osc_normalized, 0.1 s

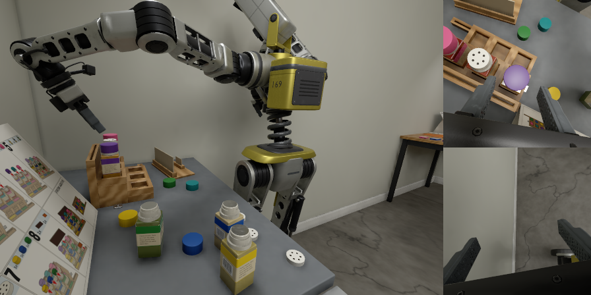R 254 -164 252, 12 -64 -76, -98 -19 0, 110. L 70 624 244, 14 -51 -85, -97 -26 0, 59. Base. Camera -609 572 344, 86 -45 -25, -46 -89 4

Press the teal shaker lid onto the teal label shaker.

[0.000, 0.000, 0.000, 0.000, 0.000, 0.000, -1.00, 0.000, 0.000, 0.000, 0.000, 0.000, 0.000, -0.08, 0.000, 0.000, 0.000]
